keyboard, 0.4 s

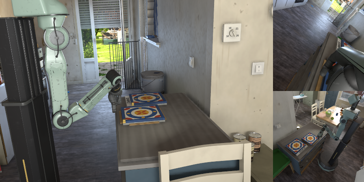R -161 519 1414, 1 100 -1, -6 1 100, 34, tips 19 19 135, 20 93 136, 8 52 89, -13 48 80. Base. Camera 617, -1 27 96, 100 5 0

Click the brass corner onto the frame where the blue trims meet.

> a47 r13 w23 z4 thumb 2 -1 1
